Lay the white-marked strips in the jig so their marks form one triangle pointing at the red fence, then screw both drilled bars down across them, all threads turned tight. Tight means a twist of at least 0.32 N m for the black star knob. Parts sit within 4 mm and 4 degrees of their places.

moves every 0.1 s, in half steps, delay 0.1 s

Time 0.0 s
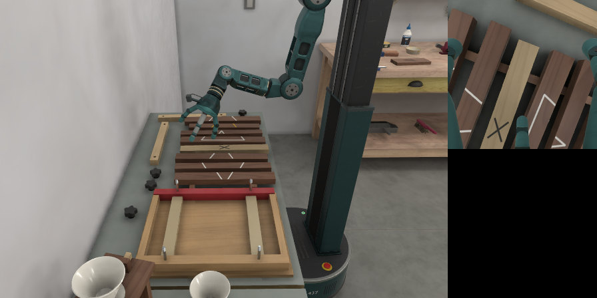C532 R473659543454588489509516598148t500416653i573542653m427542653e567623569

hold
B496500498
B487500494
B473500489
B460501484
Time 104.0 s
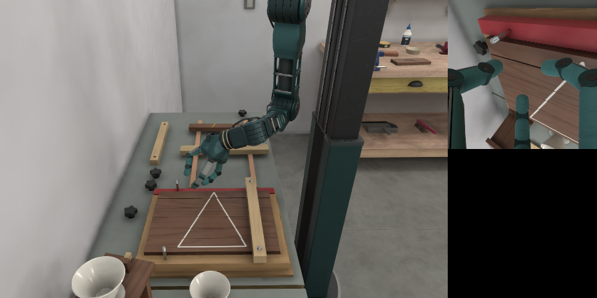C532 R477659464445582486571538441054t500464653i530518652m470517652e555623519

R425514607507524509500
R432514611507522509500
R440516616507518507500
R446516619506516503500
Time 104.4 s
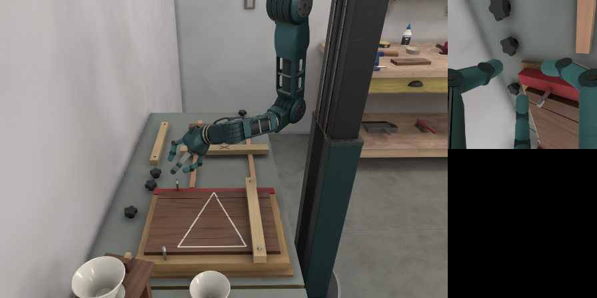C532 R458662490437578501556546430054t500464653i530518652m470517652e559623515

R449516623504514500500
R451514623502514496500
R451514625501514490500
R451514625501514484500
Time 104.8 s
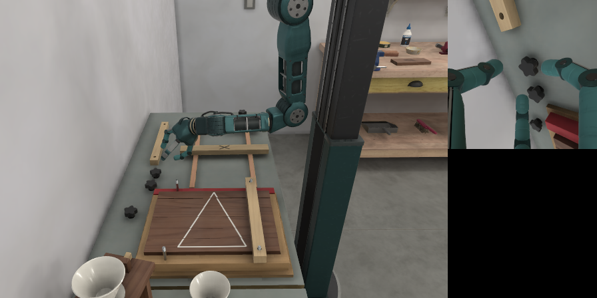C532 R448665516439579508549546426054t500464653i530518652m470517652e555624509

R449516625498512476500
R449516625495512466500
R451516621492512459500
R454516611488512455500
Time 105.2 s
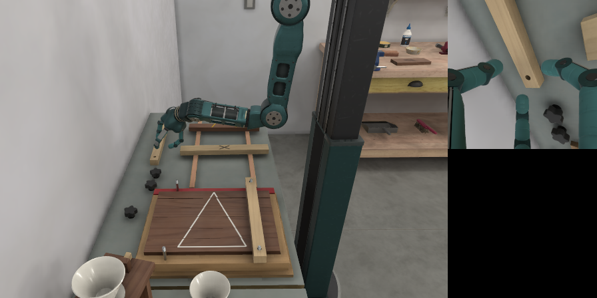C532 R438669543457590510550533420054t500464653i530518652m470517652e532623512

R463514586488508459500
R475510558491506467500
R489504529496504480500
hold
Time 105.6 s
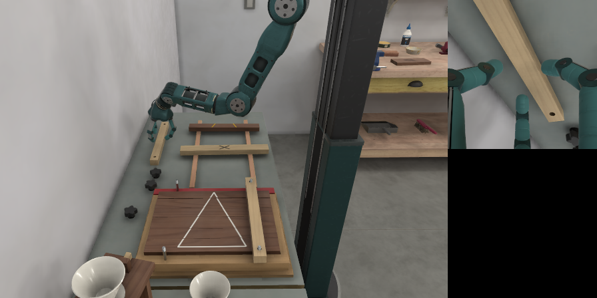C532 R432672559482598505552513416054t500464653i530518652m470517652e514616520

hold
hold
hold
hold
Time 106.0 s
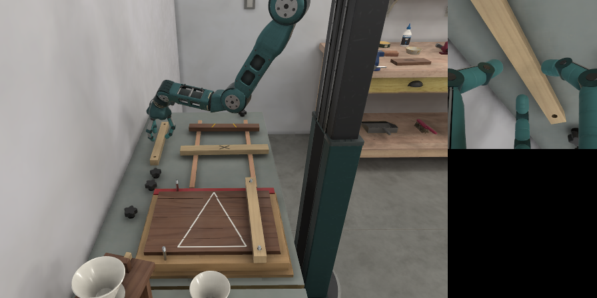C532 R432672559485599505552512415054t500464653i530518652m470517652e512615521

hold
R498500500
hold
hold
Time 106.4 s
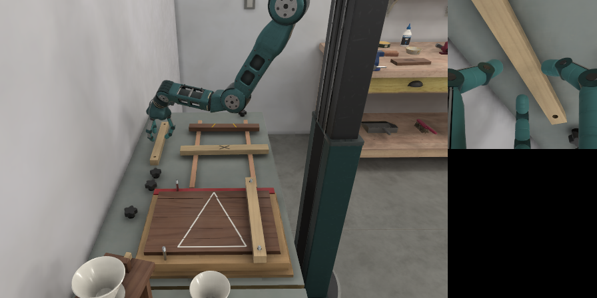C532 R431672560485599505552512415054t500464653i530518652m470517652e512615521

hold
R495508512497500490500
R488516527494502480500
R487526531492502481500
R490534525495502484500
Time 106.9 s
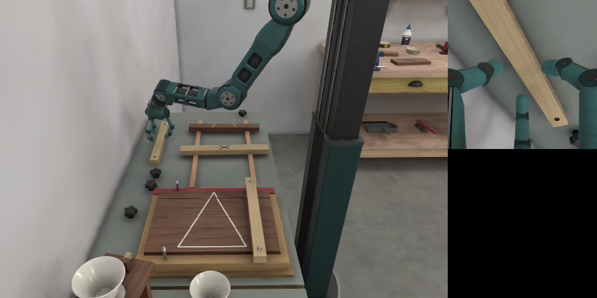C532 R431674562492600503552507415054t500464653i530518652m470517652e506611523

R495532512497502490500
R498524504
R502514498
R502504498
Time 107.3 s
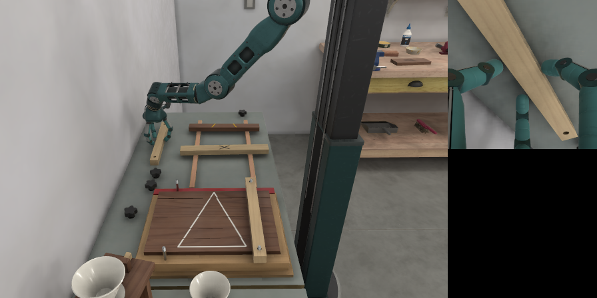C532 R429681565500600500551500414054t500464653i530518652m470517652e498605528

hold
hold
Rt500503499i498499500m502499500
Rt500509499i493496500m507496500
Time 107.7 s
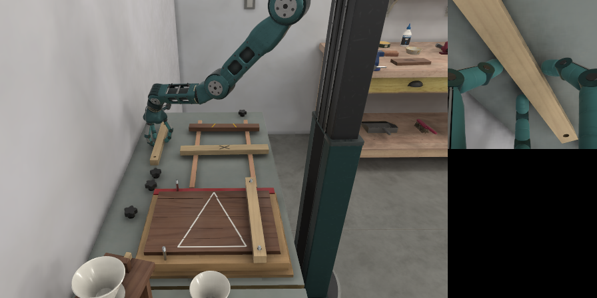C532 R430681565500600500551500414054t500464653i530518652m470517652e498605527

R500502500t500512500i490494500m510494500
Rt500510500i491495500m509495500
Rt500500499i496498498m503498498
Rt500505496i489494494m509495494
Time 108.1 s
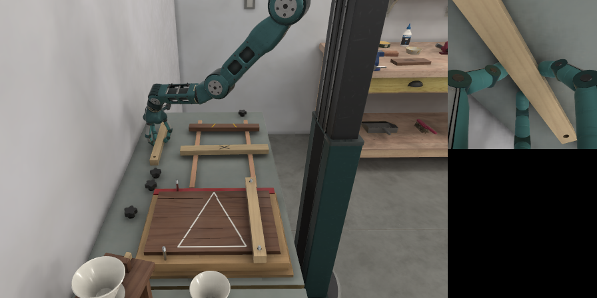C532 R429681565499600500551500414041t500473653i527515653m476514653e498605527

Rt500511494i482489491m516491491
hold
hold
hold
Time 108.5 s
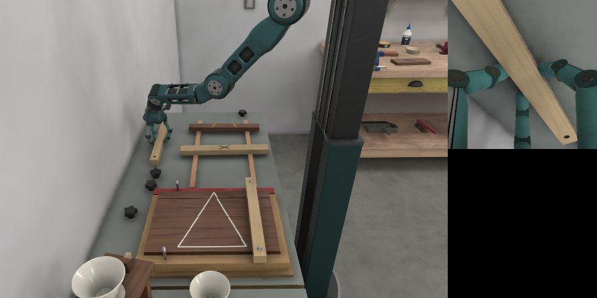C532 R429682565500600500551500414038t500474651i526515652m478513651e498605527

hold
hold
R502498500
hold
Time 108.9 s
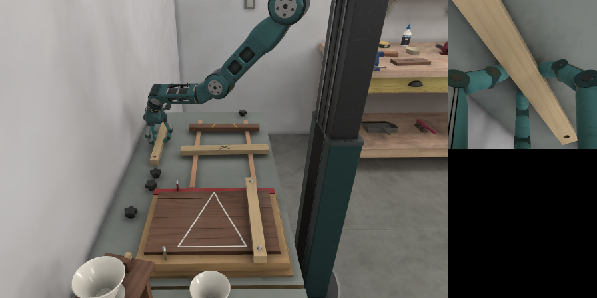C532 R429682565500600500551500414038t500474651i526515652m478513651e498605527

hold
hold
R500476500
R501456492
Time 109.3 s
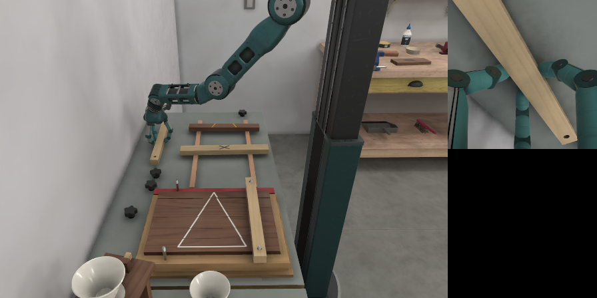C532 R430681565500600500551500414038t500475650i526515652m478513651e498605527

R509448461
R517450426500498498500
R521460402
R522472392
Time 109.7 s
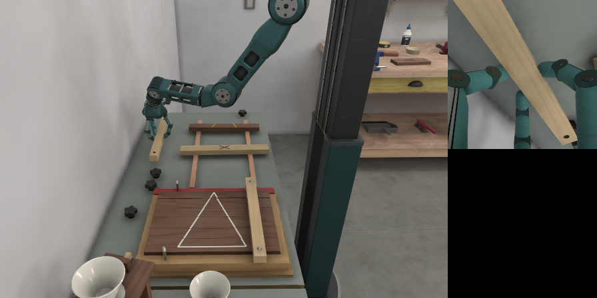C532 R433670552500600500552500415037t500475650i526515652m478513651e506612520

R524482389
R524484391
R524486391498498498500
R522484390
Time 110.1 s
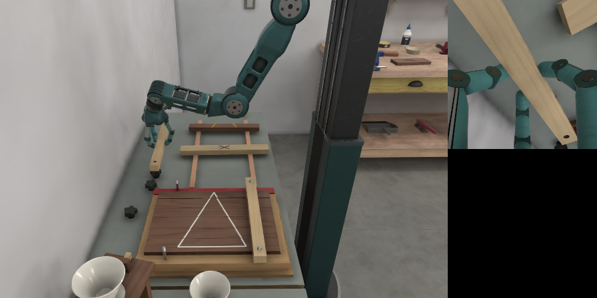C532 R437666531500600500552500415037t500475650i526515652m478512651e511616512

R522484388
R524486389i482490492
R524486389
R522484392
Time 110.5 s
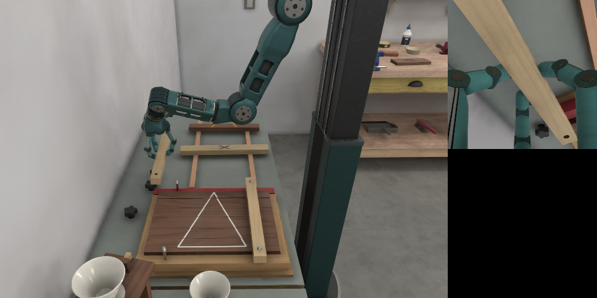C532 R442664508500600500553500415037t500475650i526515652m478512651e515618504

R522484392498498498500
R524484391
R524484391i481490492m514493494
R524484391m514493494
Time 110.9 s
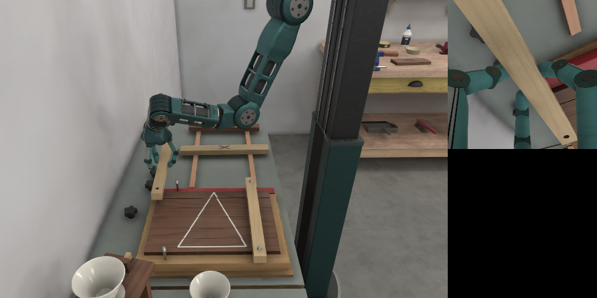C532 R448660484501600500553499416037t500475650i526515652m478512650e516617496

R524484389500498498500m514493494
R524484389m514493494
R522486392m514493494
R524486391m514493494
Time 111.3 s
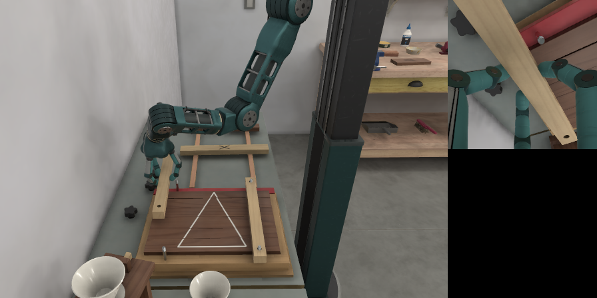C532 R453657457501600500554499416037t500475650i526515652m478512651e514612482

R527488395498500498500m514493494
R527492403498502498500m514493494
R523502426500504498500m514493494
R520510450500506496500m514493494
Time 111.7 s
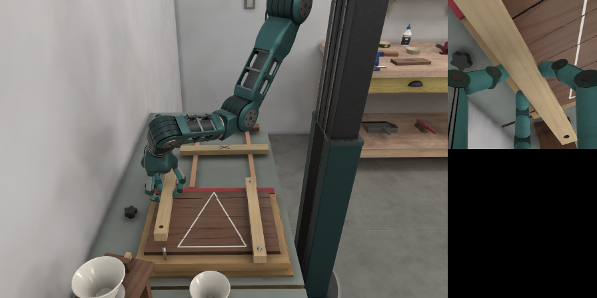C532 R458656439502600499553499415037t500475650i526515652m478512651e513608472

R510508475500504498500m514493494
R503502494m514493494
Rm514493494
R500498502m514493494
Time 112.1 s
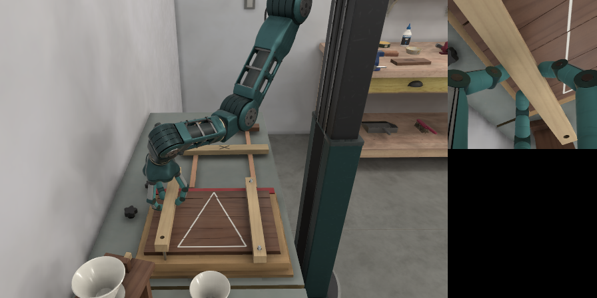C532 R460657434503600500551499414037t500475650i526515652m478512651e512605468

Rm514494494
R500506500500500498500m514494494
R500514500m514494494
R500516500m514494494
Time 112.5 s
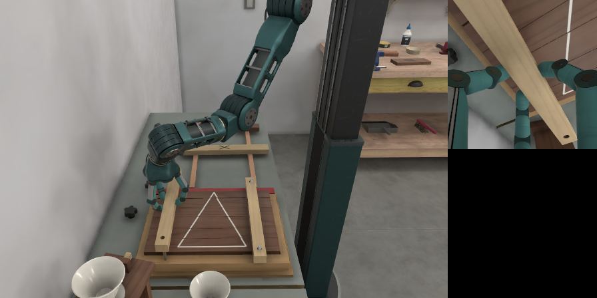C532 R460658434504600500551498414037t500475650i526515652m478512651e512605468

R500514500m514494494
R500508500i481490491m514494494
Rm514494494
Rm514494494
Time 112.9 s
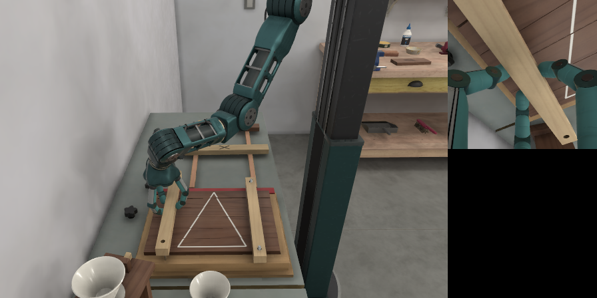C532 R460661434504600500551498414037t500475650i526515652m478512651e512605468

Rm514494494
R500500502m514494494
R500508502m514494494
R500518500m514494494
R500522500m514494494
R500522500m514494494
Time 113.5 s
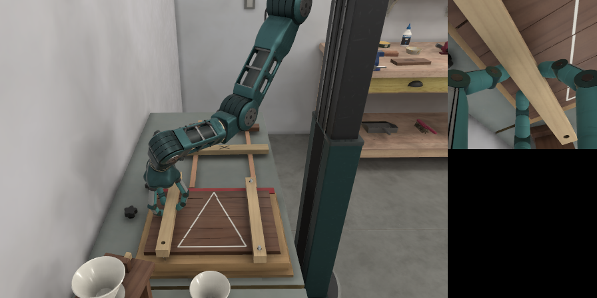C532 R460663434504600500551498414037t500475650i526515652m478512651e512605468

R500522500m514494494
R500518500m514494494
Rm514494494
R500502500m514494494
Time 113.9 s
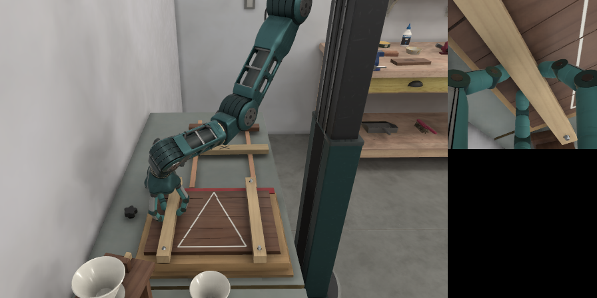C532 R460668434504600500551498414037t500475650i526515652m478512651e512604468

Rm514494494
Rm514494494
Rt500506498i485492494m511496496
Rt500502500i495497499m504499499
Rt500499500i501500500m499500500
Rt500499500
Rt500498500i501501500m499501500
Rt500498500i501501500m498501500
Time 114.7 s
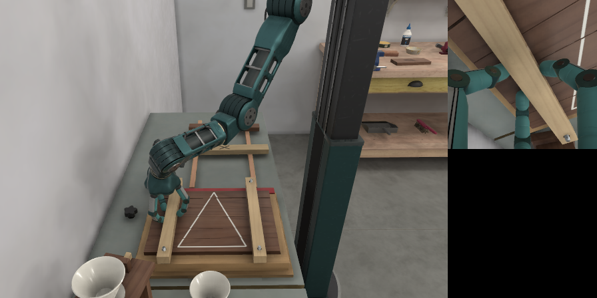C532 R460668434504600500551498414041t500473651i529517652m477513651e512604468

Rt500496500i502501500m497502500
Rt500497500
Rm497502500
Rt500497501m496502501
Rt500496501
